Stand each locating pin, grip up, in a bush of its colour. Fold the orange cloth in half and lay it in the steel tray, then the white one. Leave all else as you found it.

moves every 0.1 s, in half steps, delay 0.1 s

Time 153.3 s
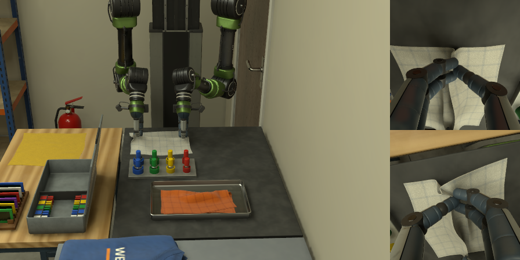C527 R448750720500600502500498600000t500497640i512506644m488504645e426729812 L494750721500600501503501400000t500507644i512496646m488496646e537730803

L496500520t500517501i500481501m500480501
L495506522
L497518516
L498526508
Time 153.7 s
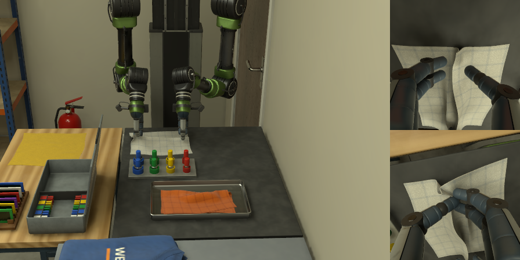C527 R448750720500600502500498600000t500497640i512506644m488504645e426729812 L494750724500600501503501400029t500524646i512478647m488477647e538730805

L499530504
L499524502
hold
hold
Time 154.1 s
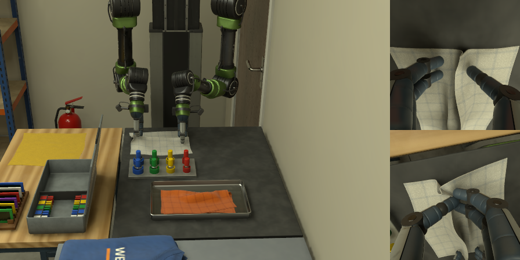C527 R448750719500600502500498600000t500497640i512506644m488504645e426729811 L493755724500600502503502400034t500526646i512475647m488475647e540730807

hold
hold
L502502501498500499500t500495500i500506500m500505500
L502504501
Lt500495500m500506500
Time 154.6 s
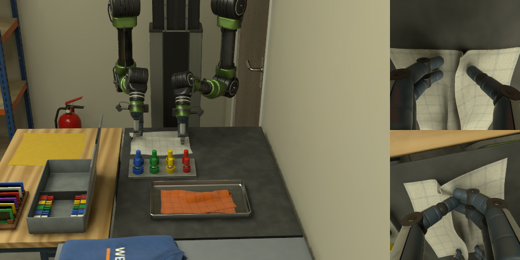C527 R448750720500600502500498600000t500497640i512506644m488504645e426729811 L493755724500600501503501400032t500525646i512476647m488476647e540730807

Lt500495500i500506500m500506500
Lt500495500i500506500m500506500
Lt500495500i500506500m500506500
Lt500494500i500506500m500506500
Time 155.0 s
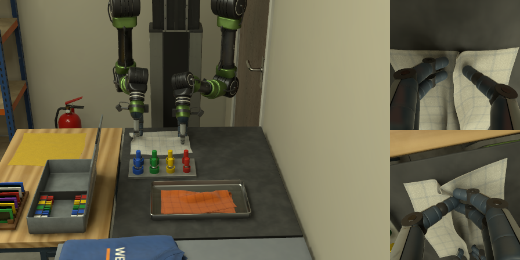C527 R448750719500600502500498600000t500497640i512506644m488504645e426729811 L494756724500600501503501400017t500518646i512484647m488484647e540730807

Lt500494500i500506500m500506500
Lt500494500i500506500m500506500
Lt500494500i500506500m500506500
Lt500494500i500506500m500506500
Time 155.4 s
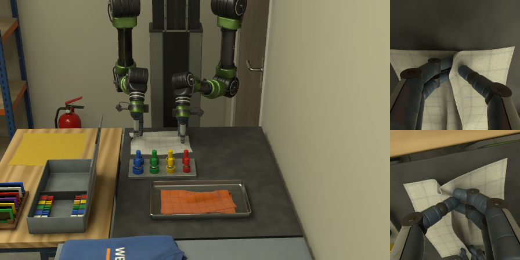C527 R448750719500600502500498600000t500497640i512506644m488504645e426729811 L494756724500600501503501400004t500512646i512491647m488490647e540730807

Lt500494500i500506500m500506500
Lt500493499i500507499m500507499
Lt500496499i500503499m500503499
Lt500484492i500513494m500512494
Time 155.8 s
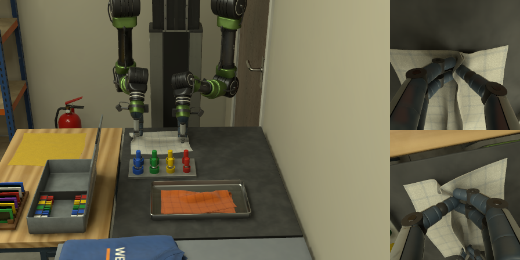C527 R448750720500600501500499600000t500497640i512506644m488504645e426729811 L494756724500600501503501400000t500510647i512494648m488494648e540730807

Lt500474485i500521489m500520489
Lt500467478i500527484m500526485
Lt500468479i500526485
Lt500469480
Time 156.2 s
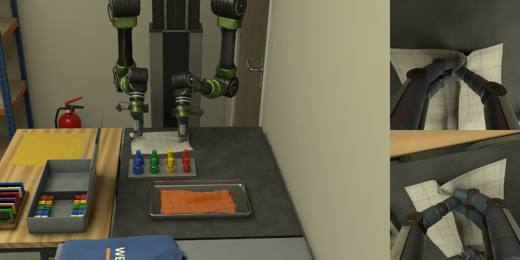C527 R448750720500600502500498600000t500497640i512506644m488503645e426729811 L494756724500600501503501400000t500507646i512495647m488495647e540730807

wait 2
Lt500473483i500522488m500521488
Lt500489492i500506495m500506495
Lt500509499i500488499m500488499
Lt500517500i500482500m500482500
L500498500t500519501i500481500m500480501
Lt500512501i500488501m500488501
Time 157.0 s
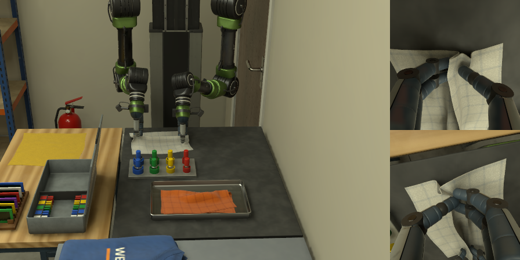C527 R448750719500600502500498600000t500497640i512506644m488503645e426729811 L494756724500600501503501400022t500520645i512481646m488481646e540730807

Lt500506500i500496500m500496500
Lt500501500
Lt500499500
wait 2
L501496503
hold
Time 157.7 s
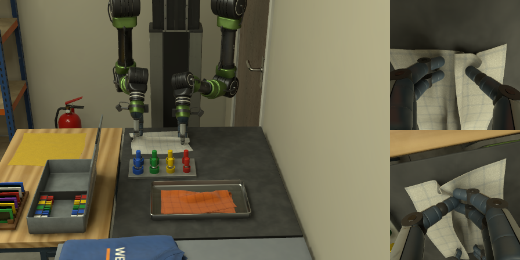C527 R448750719500600502500498600000t500497640i512506644m488503645e426729811 L494756724500600501503501400030t500524645i512477646m488477646e540730807

L501496503
L499484502
L499462502
L499448497496500501500t500499500i500501500m500501500
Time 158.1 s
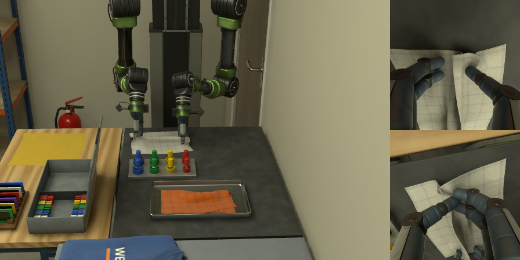C527 R448750719500600502500498600000t500497640i512506644m488503645e426729811 L494755724500600501503501400030t500524645i512477646m488477646e540730807

L499446489489500501500t500493498i500505499m500505499
L502458475477500499500t500499500i500501500m500501500
L500472460466500500500t500491497i500508498m500507498
L502488450458500499500t500500501i500502501m500502501
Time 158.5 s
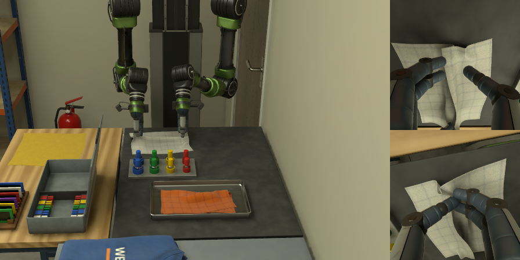C527 R448750719500600502500498600000t500497640i512506644m488503645e426729812 L493747722500600495503495400024t500520644i512479646m488479646e538730805

L501496446454500500500t500498501i500503501m500503501
L502508450456500498500t500499502i500503501m500502501
L499522460465500499500t500499500i500502500m500501500
L501538473477500501500t500489496i500509497m500509497
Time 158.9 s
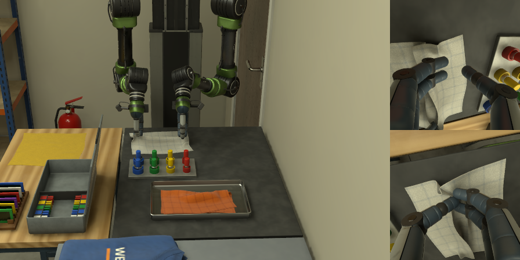C527 R448750720500600502500498600000t500497640i512506644m488503645e426729812 L494745712501596471503471404019t500518645i512482647m488482647e541730809

L501550485487500500500t500496499i500503499m500503499
L501546496t500490496i500508497m500508497
L500528500t500502502i500499501m500499501
Lt500505503i500497502m500497502
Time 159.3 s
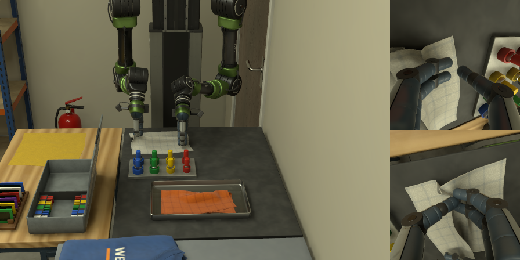C527 R448750719500600502500498600000t500497640i512506644m488503645e426729811 L494754708501592461503461408003t500510642i512489645m488489644e544730812

Lt500507503i500495502
hold
hold
L501500503
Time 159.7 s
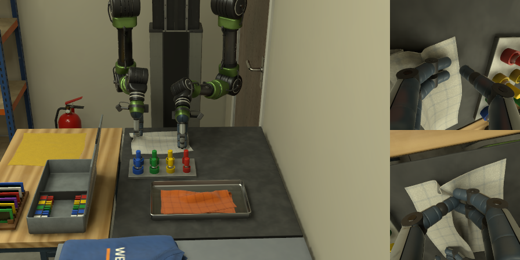C527 R448750719500600502500498600000t500497640i512506644m488503645e426729811 L494754708501592461503461408014t500516645i512485647m488485647e544730812

L499502502
L499504502
L499504502
L501504503
hold
